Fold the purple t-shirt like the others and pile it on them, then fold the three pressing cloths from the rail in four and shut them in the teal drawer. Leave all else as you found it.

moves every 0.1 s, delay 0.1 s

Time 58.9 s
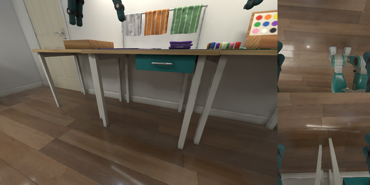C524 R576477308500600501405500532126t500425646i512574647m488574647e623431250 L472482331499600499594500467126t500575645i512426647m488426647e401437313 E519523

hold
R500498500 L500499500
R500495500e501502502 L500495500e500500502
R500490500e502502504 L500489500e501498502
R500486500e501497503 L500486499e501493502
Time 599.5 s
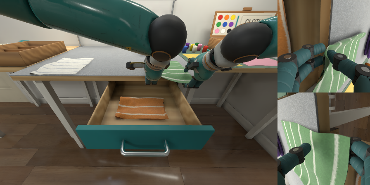C535 R553549349499567574499574433041t500470645i512528646m488528646e616485273 L512547343499567575501425567000t500512645i512494646m488495647e441486297 E500535

R500495504
R500493503
R500491502
R500491500
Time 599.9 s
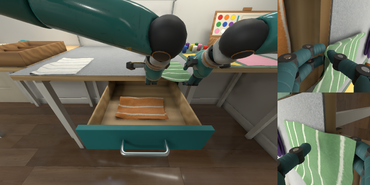C535 R553547351499567574499574433041t500470645i512528646m488528646e616483273 L512547343499567575501425567000t500512645i512494646m488495647e441486297 E500535

R500495500
hold
R500500500
hold
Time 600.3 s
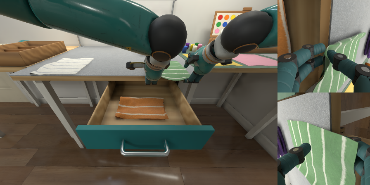C535 R553545351499567574499574433040t500470645i512528646m488528646e616482273 L512547343500567575501425567000t500512645i512494646m488495647e441486297 E500535

Rt500504500i500496500m500496500
Ri500495500m500495500
R500501499t500504500
R500501498t500504500i500495500m500495500
R500501497t500504500i500495500m500495500
R500501497t500504500m500495500
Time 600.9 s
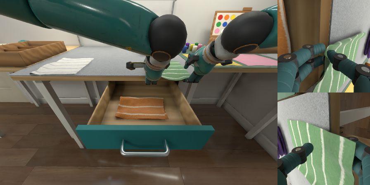C535 R553545350499567574499574433030t500476645i512522646m488522646e617482273 L512547343500567575501425567000t500512645i512494646m488495647e441486297 E500535

R500501498t500504500i500495500m500495500
R500501498t500504500i500495500m500495500
R500501497t500504500m500495500
R500501497t500504500i500495500m500495500
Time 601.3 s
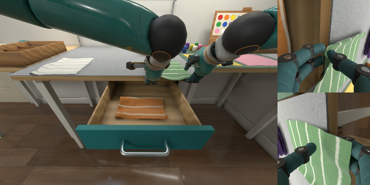C535 R553545349499567574499574433019t500480645i512517646m488517647e617483273 L512547343500567575501425567000t500512645i512494646m488495647e441486297 E500535

R499501497t500504500i500495500m500495500
R499501497t500504500i500495500m500495500
R499501497t500504500i500495500m500495500
R500501498t500504500i500495500m500495500
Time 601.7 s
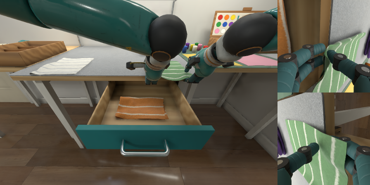C535 R553546348499567574499574433009t500485645i512512647m488511647e617483272 L512547343500567575501425567000t500512645i512494646m488495647e441486297 E500535

R500501498t500504500i500495500m500495500
R500501498t500504500i500495500m500495500
Rt500504500i500495500m500495500
R500500499t500504500i500495500m500494500
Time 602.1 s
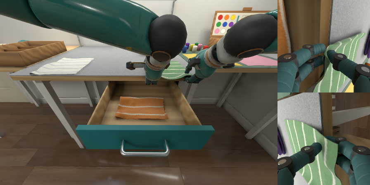C535 R553546347499567574499574433000t500489645i512507647m488506647e617483272 L512547343500567575501425567000t500512645i512494646m488495647e441486297 E500535

Rt500505500i500494500
Rm500495499
Rt500505498i500496498m500495498
Rt500512494i500490495m500489495
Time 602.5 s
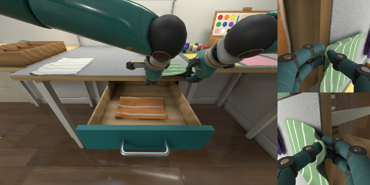C535 R553546347499567574499574433000t500490647i512504648m488505648e617483272 L512547343500567575501425567000t500512645i512494646m488495647e441486297 E500535

Rt500518491i500486493m500484493
Rt500519491i500485493m500483492
hold
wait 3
R500491502497501499500 L499491503497500500500
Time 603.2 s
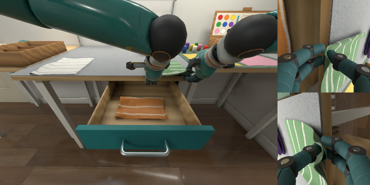C535 R553546347499567574499574433000t500491646i512503647m488503648e617483272 L512547343500567575501425567000t500512645i512494646m488495647e441486297 E500535

R501481505494501498500 L499481507494501499500
R501475506493500499500 L498474509493501499500
R500475505493500500500 L498473508492500499500
R500471504493500500500e498475507 L498470506493500500500e496476504
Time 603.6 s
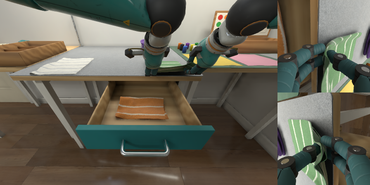C535 R553537349500574568499568426000t500491646i512503647m488503648e617475275 L511537346501574567501433574000t500512645i512494646m488495647e438479299 E500535

R499468504493500500500 L498467505493500500500
R498465505493500500500 L497462506493500500500
R498463505492500500500 L496461507492500500500
R499461505492500500500 L496459507492500500500
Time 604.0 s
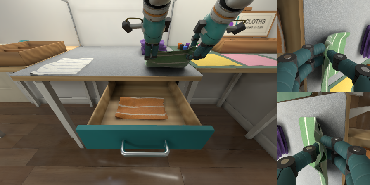C535 R552522350500581559499559419000t500491646i512503647m488503648e616465277 L510522348501581559501441581000t500512645i512494646m488495647e437468300 E500535

R498460505492500500500 L497458506492499500500
R496461501492500500500 L495460502492499500500
R494461497492500500500 L493461498492500501500
R494464495492500499500 L492463496493500501500
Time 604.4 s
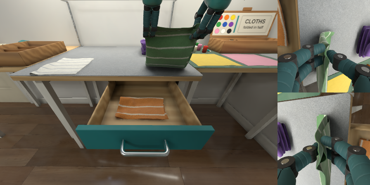C535 R550505351500587549499549413000t500491646i512503647m488503648e612456279 L508504349500587549501451587000t500512645i512494646m488495647e436458300 E500535

R494467495493501500500 L493466496494500500500
R494470496494501500500 L494469497494500500500
R495472497495500500500 L495471497495500500500
R496475497495500500500 L495475497495500500500
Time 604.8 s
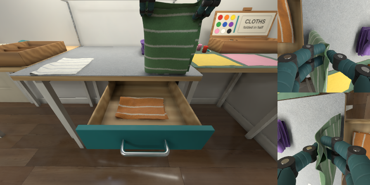C535 R548492348500591541499541409000t500491646i512503647m488503648e608450282 L506491347501591541501459591000t500511645i512494646m488495647e436451300 E500535

R496478497496500500500 L495478497496500500500
R498486498 L497487499
L499495500
hold
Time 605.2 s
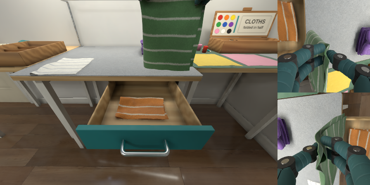C535 R547486347500593538499538407000t500491646i512503647m488503648e607447283 L504484347501593538501462593000t500511645i512494646m488495647e436447299 E500535

hold
hold
hold
hold
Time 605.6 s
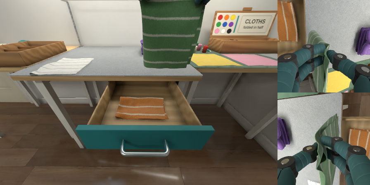C535 R547486347500593538499538407000t500491646i512503647m488503648e607447283 L504484347501593538501462593000t500511645i512494646m488495647e436447299 E500535

hold
hold
hold
hold
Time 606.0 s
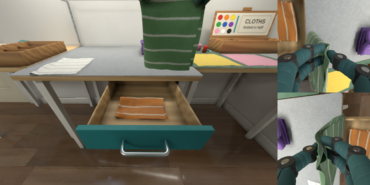C535 R547486347500593538499538407000t500491646i512503647m488503648e607447283 L504484347501593538501462592000t500511645i512494646m488495647e436447299 E500535

hold
hold
hold
hold
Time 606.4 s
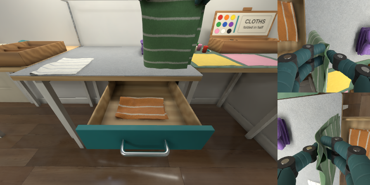C535 R547486347500593538499538407000t500491646i512503647m488503648e607447283 L505484347501593538501462592000t500511645i512494646m488495647e436447299 E500535

hold
hold
hold
hold
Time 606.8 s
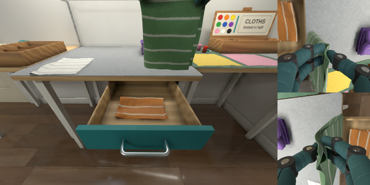C535 R547486347500593538499538407000t500491646i512503647m488503648e607447283 L505484347501593538501462592000t500511645i512494646m488495647e436447299 E500535

hold
hold
hold
hold
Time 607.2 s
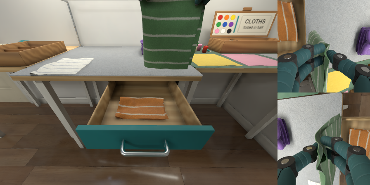C535 R547486347500593538499538407000t500491646i512503647m488503648e607447283 L505484347501593538501462592000t500511645i512494646m488495647e436447299 E500535

hold
hold
hold
hold
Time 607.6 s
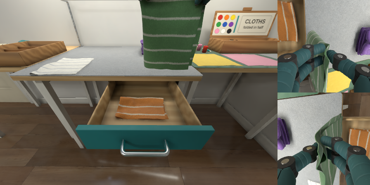C535 R547486347500593538499538407000t500491646i512503647m488503648e607447283 L504484347501593538501462592000t500511645i512494646m488495647e436447299 E500535

hold
hold
hold
hold
R495500494498500500500e497495501 L495500494498500500500
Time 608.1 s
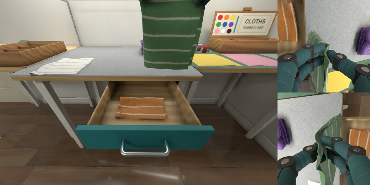C535 R547486347500593538499538407000t500491646i512503647m488503648e607447283 L504484347501593538501462592000t500511645i512494646m488495647e436447299 E500535

R491499488497500500500 L490499488497500500500
R488498484497500500500 L487499485497500500500
R487499483497500500500 L486499484497499500500
R486499482496500500500 L486498482496500500500
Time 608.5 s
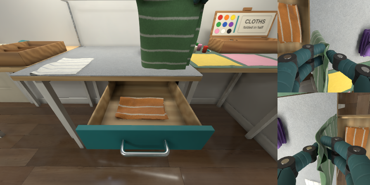C535 R543485342500594534499534406000t500491646i512503647m488503648e605445284 L500484342501594535501465594000t500511645i512494646m488495647e431447299 E500535

R485498481496500500500 L485498481495500501500
R484498480495500500500 L483499480495500501500e482493495
R483499478495500500500 L482499478495500500500e479488493
R483503476496500500500 L483503476496500500500e479491493
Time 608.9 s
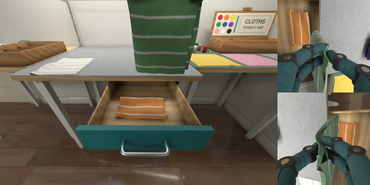C535 R536485334500596528499528404000t500491646i512503647m488503648e602444286 L494484333500596529501471596000t500511645i512494646m488495647e423445297 E500535

R484508475496500500500 L484508476496500500500
R485512474 L484512476496500500500
R485514475497500500500 L484514475497500500500
R485515475497500500500 L485515475497500500500
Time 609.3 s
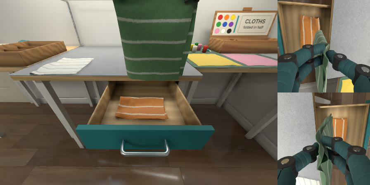C535 R529488322500597524499524403000t500491646i512503647m488503648e599445287 L487487322500597524501476597000t500511645i512494646m488495647e414446294 E500535

R486516476497501500500 L486515477497500500500
R492520483 L491520484
R497525490499500500500e501508501 L496526491
R500527494 L499527494
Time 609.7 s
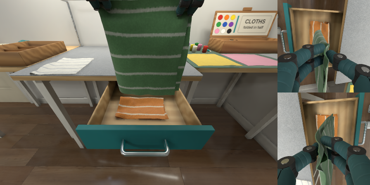C535 R524496314500598521499521402000t500491646i512503647m488503648e597449289 L482495314501598521501479598000t500511645i512494646m488495647e408451293 E500535

R500525495 L500525495
R500523495 L500523495
R500521495 L499521495
R500520496 L499520496
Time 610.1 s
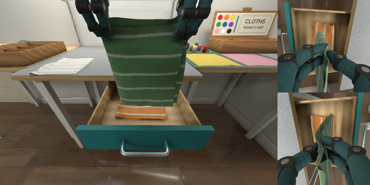C535 R524507311500598521499521402000t500491646i512503647m488503648e598454290 L482506311500598521501479598000t500511645i512494646m488495647e407456293 E500535

R500517497 L499517496
R500511498 L500510498
L500503500
hold
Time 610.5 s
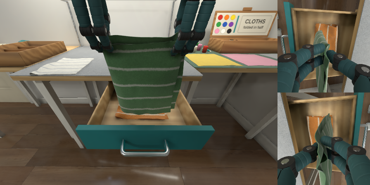C535 R523513310500598521499521402000t500491646i512503647m488503648e598457290 L481512310500598521501479598000t500511645i512494646m488495647e407459293 E500535

L499500500
hold
hold
L500500500
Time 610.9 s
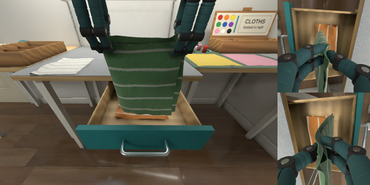C535 R523513310500598521499521402000t500491646i512503647m488503648e598457290 L481512310500598521501479598000t500511645i512494646m488495647e407459293 E500535

hold
hold
hold
hold
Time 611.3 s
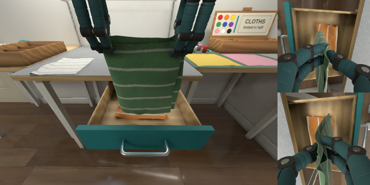C535 R523513310500598521499521402000t500491646i512503647m488503648e598457290 L481512310500598521501479598000t500511645i512494646m488495647e407459293 E500535

hold
hold
hold
hold
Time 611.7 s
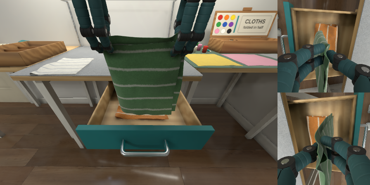C535 R523513310500598521499521402000t500491646i512503647m488503648e598457290 L481512310500598521501479598000t500511645i512494646m488495647e407459293 E500535

hold
hold
hold
hold
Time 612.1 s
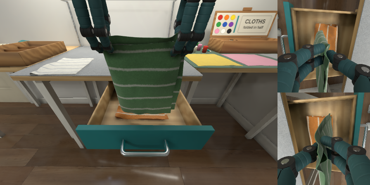C535 R523513310500598521499521402000t500491646i512503647m488503648e598457290 L481512310500598521501479598000t500511645i512494646m488495647e407459293 E500535

hold
hold
hold
R499505500 L498505500
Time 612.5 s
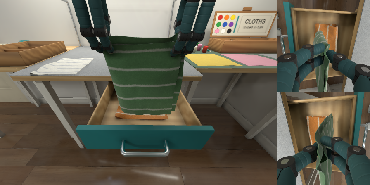C535 R523513310500598521499521402000t500491646i512503647m488503648e598457290 L481512310500598521501479598000t500511645i512494646m488495647e407459293 E500535

R497511500 L496511500
R495514500 L494514500
R495514500 L494514501
R496514501 L495514501
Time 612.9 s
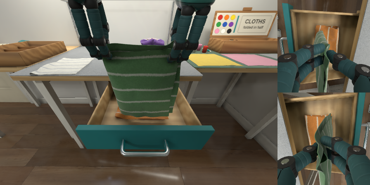C535 R522518310500598521499521402000t500491646i512503647m488503648e596460291 L479517310500598521501479598000t500511645i512494646m488495647e405462292 E500535

R497515502 L496515502
R498514508502500500500 L497514508502500500500
R499514514503500500500 L498514514e500504500
R500514517503500500500 L500514517503500500500
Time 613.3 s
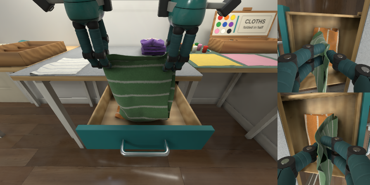C535 R520524314500597523499523403000t500491646i512503647m488503648e595464292 L478523313500597522501478597000t500511645i512494646m488495647e404465291 E500535

R501515517503500500500 L500514518503499500500
R500515518503500500500 L499515518503499500500
R500516518503500500500 L500515518503500500500
R500516518503500500500 L499516518504500500500
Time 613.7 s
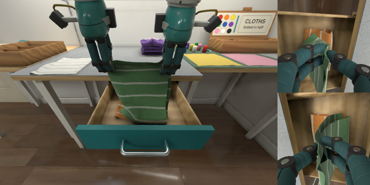C535 R520531321500596527499527404000t500491646i512503647m488503648e594467292 L478530321500596526501474596000t500511645i512494646m488495647e405468292 E500535

R500516518504500500500 L499516518504500500500
R500516518504500500500 L500515518504500500500
R501515517505500500500 L500515517505500500500
R501514516505500500500 L499515516506500500500
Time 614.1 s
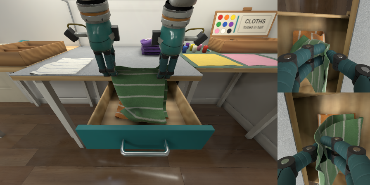C535 R520538329500595532499532405000t500491646i512503647m488503648e592471292 L478537329500595532501468595000t500511645i512494646m488495647e406472292 E500535

R500514515505500500500 L500514515505500500500
R500513514505500500500 L500512514505500500500
R500512513505500500500 L500512513505500500500
R501511512504500500500 L499511512504500500500
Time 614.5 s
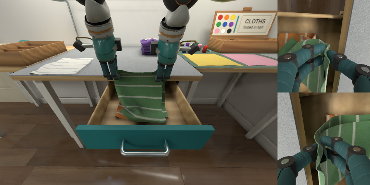C535 R520543335501592539499539408000t500491646i512503647m488503648e591475292 L478542335500592539501461592000t500511645i512494646m488495647e407476292 E500535

R500510511504500500500 L499510511503500500500
R500509510504500500500 L499509510503500500500
R500509509503500500500 L500508509503500500500
L500505506502500500500
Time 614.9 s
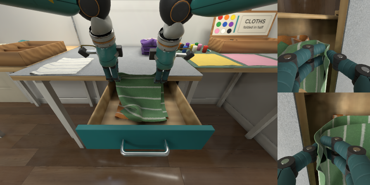C535 R520548340501590543499543410000t500491646i512503647m488503648e589478292 L478546340500590543501457590000t500511645i512494646m488495647e408479292 E500535

R501501502
hold
hold
R500496496499500500500 L499495496499500500500
R500491492498500500500 L500491492498500500500e498491500
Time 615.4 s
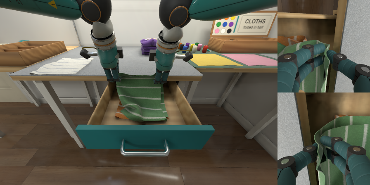C535 R520548340501590543499543410000t500491646i512503647m488503648e590478292 L478547340500590543501457590000t500511645i512494646m488495647e408478292 E500535

R501487490497500500500 L500487490497500500500
R501487489497501500500 L500487489497500500500
R500487488496500500500 L500487488496500500500
R500485488496500500500 L500485488496499500500
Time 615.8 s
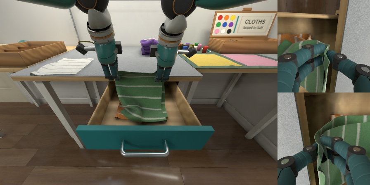C535 R520543335501592539499540408000t500491646i512503647m488503648e591474292 L478542335501592539501461592000t500511645i512494646m488495647e407475292 E500535

R501483486496500500500 L500483487496500500500
R501482485495500500500 L500483485495500500500
R500482484495500500500 L500482484495500500500
R500481483495500500500e503485501 L500481483495500500500
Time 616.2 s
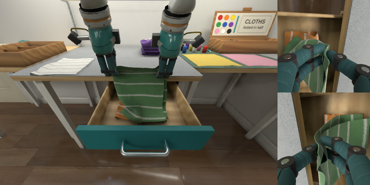C535 R520536329500594533499533406000t500491646i512503647m488503648e593470292 L478534329501594533501467594000t500511645i512494646m488495647e406471292 E500535

R501480483496501500500 L500480482496500501500
R501480483496500500500 L500480482496500501500
R500480483496500500500 L500480482497500500500e498485499
R500481482496500500500 L500481482497500500500
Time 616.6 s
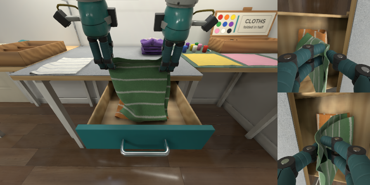C535 R520526321500596528499528404000t500491646i512503647m488503648e594463292 L478525321500596528501472596000t500511645i512494646m488495647e405465292 E500535

R500480483497500500500 L500480484496500500500
R501482485497500500500 L500482484496500500500
R501487485497500500500 L500487484497499500500
R501493484 L500493484
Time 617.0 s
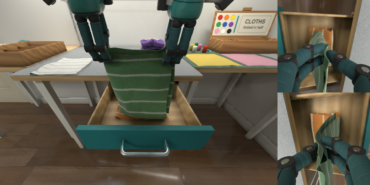C535 R520519314500597524499524403000t500491646i512503647m488503648e595460291 L478517314500597524501476597000t500511645i512494646m488495647e404461291 E500535

R500498483498500499500 L500499484498500500500
R500501484 L500502484
R500503484499500500500 L500503484
R501502486 L500502486499500500500
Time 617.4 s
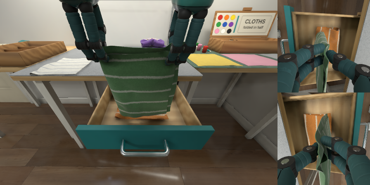C535 R520518307500598521499521402000t500491646i512503647m488503648e595460291 L478517307500598522501478598000t500511645i512494646m488495647e404461291 E500535

R501501492 L500501491
R500501497499500500500
hold
hold
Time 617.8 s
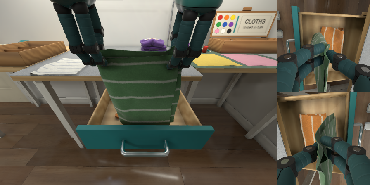C535 R521519304500598521499521402000t500491646i512503647m488503648e595460291 L478517304500598521501479598000t500511645i512494646m488495647e404462291 E500535

hold
hold
hold
hold
